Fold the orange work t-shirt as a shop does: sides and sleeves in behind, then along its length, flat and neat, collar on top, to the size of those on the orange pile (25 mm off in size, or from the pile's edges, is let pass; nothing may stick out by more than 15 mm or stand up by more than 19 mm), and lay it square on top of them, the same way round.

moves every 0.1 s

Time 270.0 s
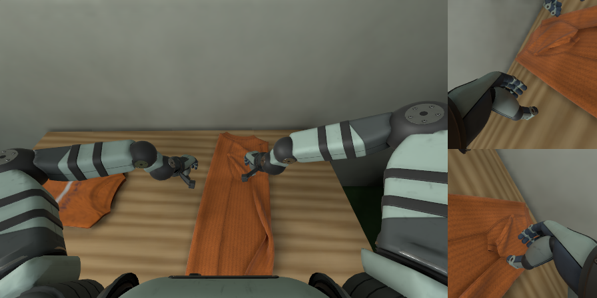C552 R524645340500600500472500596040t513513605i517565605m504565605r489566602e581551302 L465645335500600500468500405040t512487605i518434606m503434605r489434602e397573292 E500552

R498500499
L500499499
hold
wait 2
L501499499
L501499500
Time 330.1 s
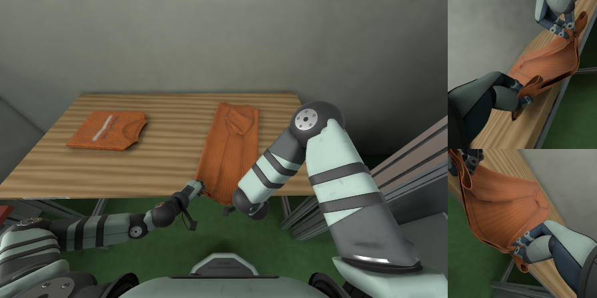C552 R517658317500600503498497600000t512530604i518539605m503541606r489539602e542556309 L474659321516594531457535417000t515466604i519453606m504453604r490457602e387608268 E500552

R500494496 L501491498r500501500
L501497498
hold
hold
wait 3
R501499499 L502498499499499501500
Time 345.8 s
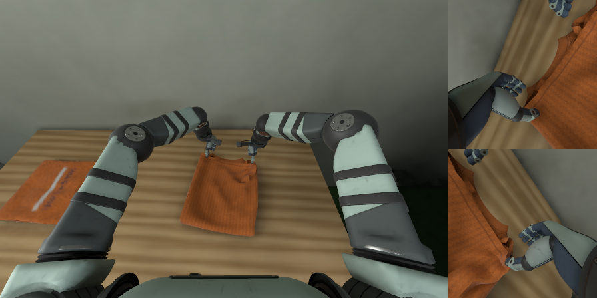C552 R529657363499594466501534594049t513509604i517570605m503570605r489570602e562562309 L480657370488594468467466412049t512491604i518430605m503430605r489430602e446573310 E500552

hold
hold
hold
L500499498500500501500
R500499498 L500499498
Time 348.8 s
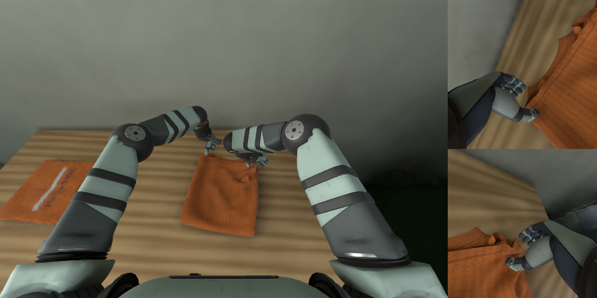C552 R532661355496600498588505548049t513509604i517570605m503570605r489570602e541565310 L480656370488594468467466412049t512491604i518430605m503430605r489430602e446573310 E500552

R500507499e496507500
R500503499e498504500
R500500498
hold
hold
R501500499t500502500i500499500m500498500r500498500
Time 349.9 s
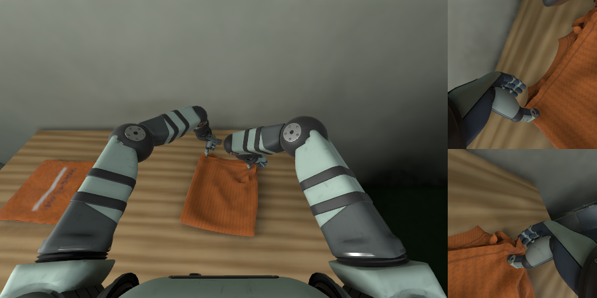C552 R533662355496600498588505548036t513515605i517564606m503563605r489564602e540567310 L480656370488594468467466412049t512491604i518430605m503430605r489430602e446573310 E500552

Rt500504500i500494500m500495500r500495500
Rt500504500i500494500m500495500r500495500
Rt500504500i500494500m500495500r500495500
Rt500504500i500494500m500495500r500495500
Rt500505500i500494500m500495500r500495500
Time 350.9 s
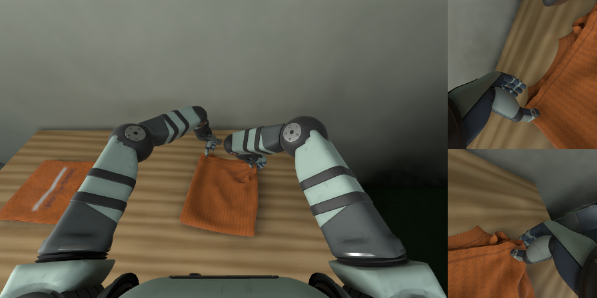C552 R533662355496600498588505548006t513528605i517546606m503547606r489548602e540567310 L480656370488594468467466412049t512491604i518430605m503430605r489430602e446573310 E500552

Rt500505500i500493498m500494500r500495500
Rt500506499i500494498m500494499r500495500
Rt500508499m500494499r500495500
Rt501518494i499491497m501494497r500495500
Rt504533484i498482491m501490494
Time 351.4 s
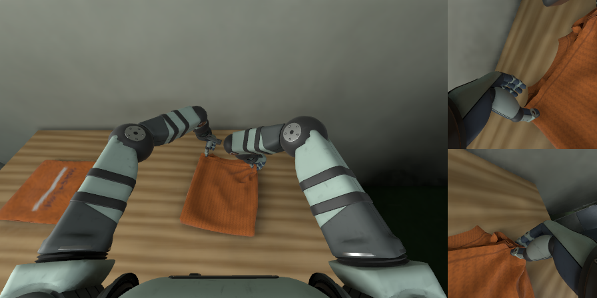C552 R533662355496600498588505548001t513529606i518543606m503542607r489540602e540567310 L480656370488594468467466412049t512491604i518430605m503430605r489430602e446573310 E500552

Rt506543473i496474485m502485491
hold
R501500499
hold
R501500499i496474485
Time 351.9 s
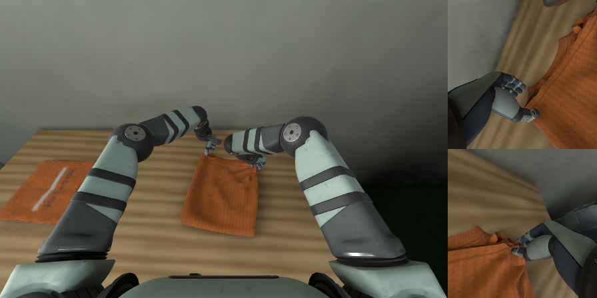C552 R533663355496600498588505548000t513530605i518543606m503542607r489538602e540567310 L480656370488594468467466412049t512491604i518430605m503430605r489430602e446573310 E500552

R501500499
hold
R501500500
R502500500
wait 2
R501500499
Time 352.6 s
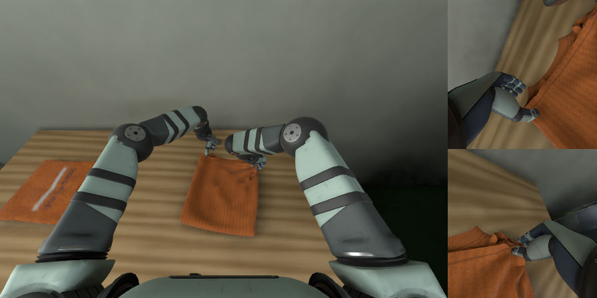C552 R533663356496600498588505548000t513530605i518543606m503542607r489538602e541567310 L480656370488594468467466412049t512491604i518430605m503430605r489430602e446573310 E500552

hold
hold
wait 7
R502499500
R505499502
R506498503
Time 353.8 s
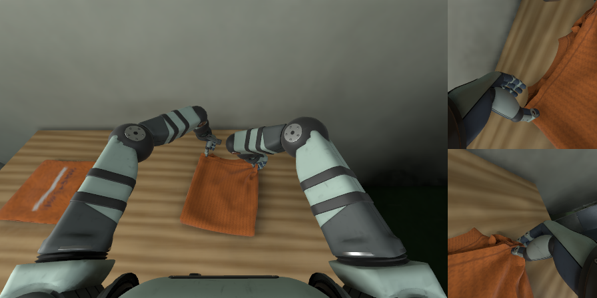C552 R535663357496600498588505548000t513530605i518543606m503542607r489538602e541567310 L480656370488594468467466412049t512491604i518430605m503430605r489430602e446573310 E500552

R506498502
R506499502
R506499503
R506499503
R506499502
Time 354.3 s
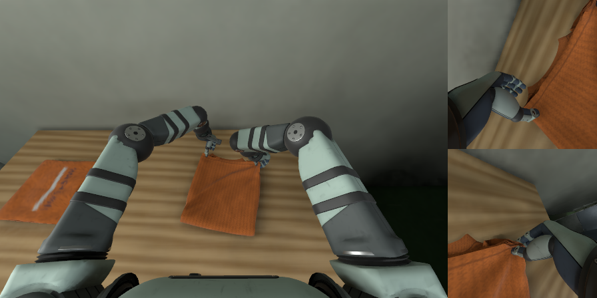C552 R538663359496600498588505548000t513530605i518543606m503542607r489538602e543567310 L480656370488594468467466412049t512491604i518430605m503430605r489430602e446573310 E500552

R506499502
R506498502
hold
R501499500
hold
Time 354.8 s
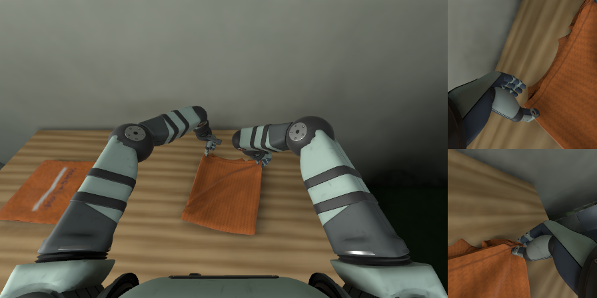C552 R540663360496600498588505548000t513530605i518543606m503542607r489538602e544567310 L480656370488594468467466412049t512491604i518430605m503430605r489430602e446573310 E500552

hold
hold
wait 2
R498499495499499501500
R496498492499498502500
R495498492499498502500
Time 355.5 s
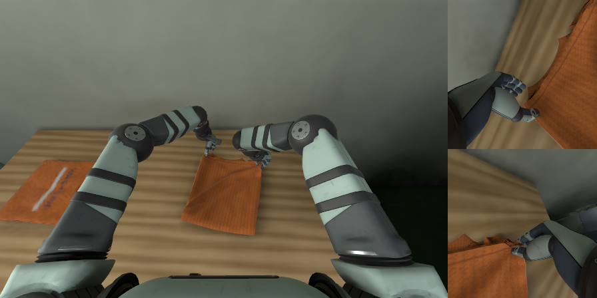C552 R538662358494600497587507549000t513530605i518543606m503542607r489538602e545566310 L480656370488594468467466412049t512491604i518430605m503430605r489430602e446573310 E500552

R496499493499498502500
R497499495499498502500
R498499496499498502500
R499501497498497503500
R499503497498496504500
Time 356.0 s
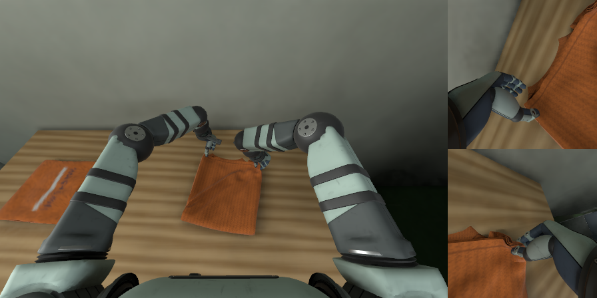C552 R537663356490599493584512553000t513530605i518543606m503542607r489538602e547564310 L480656370488594468467466412049t512491604i518430605m503430605r489430602e446573310 E500552

R500506497498497504500
R500507498498497504500
R500505499
R500501499
hold
R500499499500500500500
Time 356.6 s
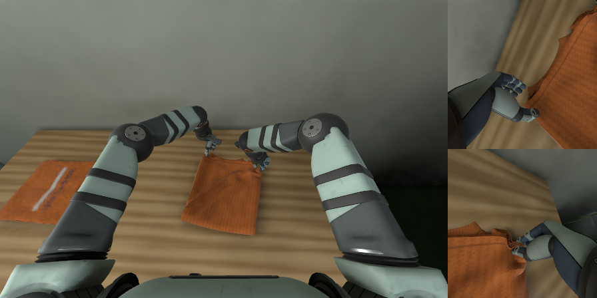C552 R537665356486599491581517556000t513530605i518543606m503542607r489538602e550565311 L480656370488594468467466412049t512491604i518430605m503430605r489430602e446573310 E500552

Rt505542474
R501500500t503529485i498486493m501495496r499508501
R502499501t500501497i500511501m500514499r497523502
R502499501t499479500i500524501m501524500r498531501
R503499501t499473500i499526499m501525499r501524499
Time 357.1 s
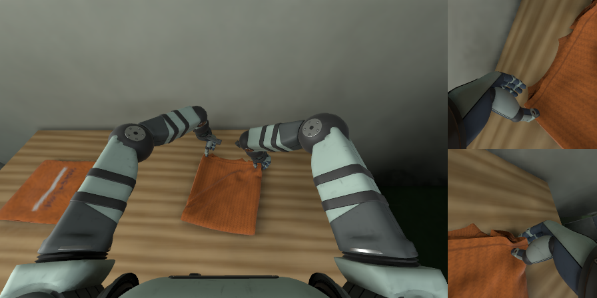C552 R537665357486599491581517556025t513522605i518558607m503560606r487564604e550565311 L480656370488594468467466412049t512491604i518430605m503430605r489430602e446573310 E500552

R503499501t500477500i499520498m501517499r502511498
R502498501t500491499i499509498r502504498
R502498500t500498500i500502500
R502498500
R503499501
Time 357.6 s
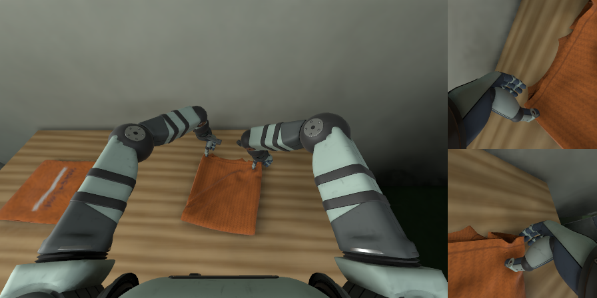C552 R539665358486599490581517556052t512507605i518571605m504572605r489571602e551565311 L480656370488594468467466412049t512491604i518430605m503430605r489430602e446573310 E500552

R503498501
R502498501
R502498501
R502497500
R502494500
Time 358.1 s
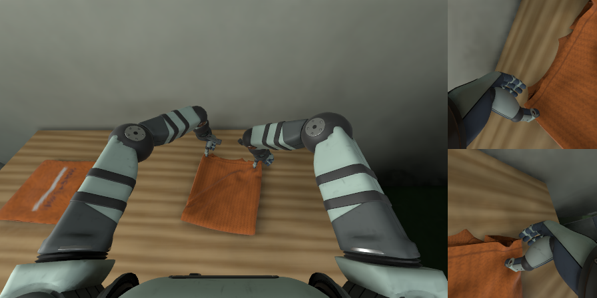C552 R540664359486599491581517556052t512507605i518571605m504572605r489571602e552565311 L480656370488594468467466412049t512491604i518430605m503430605r489430602e446573310 E500552

R501491499
R500490498
R499489498
R499489499
R500493499
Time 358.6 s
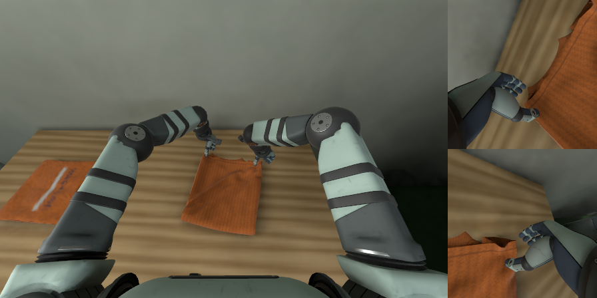C552 R540659359486599491581517556052t512507605i518571605m504572605r489571602e552561310 L480656370488594468467466412049t512491604i518430605m503430605r489430602e446573310 E500552

hold
hold
hold
R500499500500496500500t500503500i500497500m500497500r500496500
R499498501500492500500t500507500i500493500m500493500r500493500
R498497501500489500500t500510500i500491500m500490500r500490500
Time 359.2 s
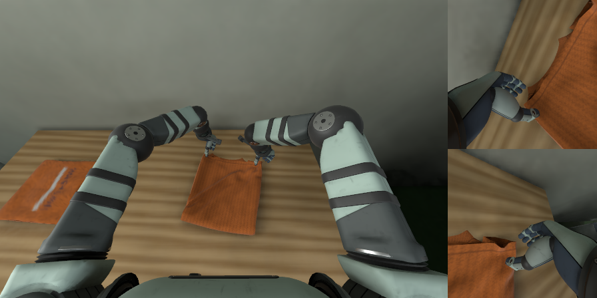C552 R540658359487599489577517562043t512511605i518566606m504567605r489566602e553560310 L480656370488594468467466412049t512491604i518430605m503430605r489430602e446573310 E500552

R497496502501486500500t500511500i500490500m500489500r500489500
R497496503501484500500t500510500i500494500m500495500r500495500
R497496503501483500500t500504500i500494500m500495500r500495500
R497497503501483500500i500499500m500499500
R497497503501483500500t501509497i500493498m500496499
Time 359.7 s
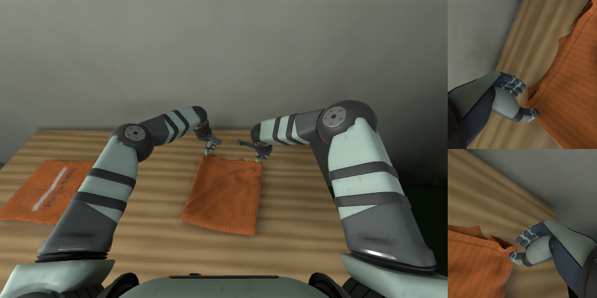C552 R538657361491599487554516583024t513521605i517557605m504558605r489556602e556556309 L480656370488594468467466412049t512491604i518430605m503430605r489430602e446573310 E500552

R497498502500483500500t500501500i500499500m500499500
R497498502500483500500t500504499i500497500m500499500
R497498502501482500500t501511497i500494498m500497499
R497498502501482500500t500498500i500501500m500499500
R496498502501483500500
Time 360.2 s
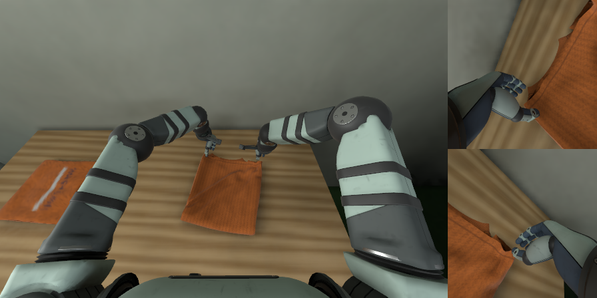C552 R537656363496599486524515596014t513528603i518553604m504555605r489556602e560553308 L480656370488594468467466412049t512491604i518430605m503430605r489430602e446573310 E500552

R496499502501483500500t499493502
R496499501501483500500
R497499501501483500500
R497499501501483500500
R497500501501483500500
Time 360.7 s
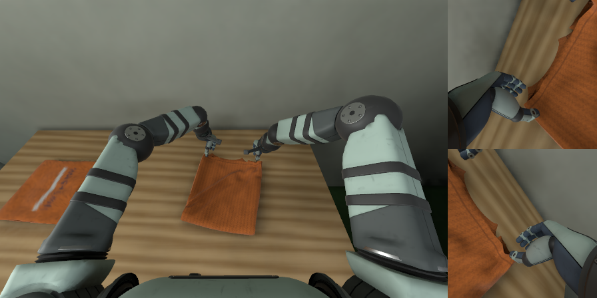C552 R535656364501599487492513599020t513523604i518555605m504555605r489556602e563552307 L480656370488594468467466412049t512491604i518430605m503430605r489430602e446573310 E500552

R496500501501483501500e508505500
R496500501501483501500e508507501
R497501501501483501500
R497502501501483500500
R496503500500483500500
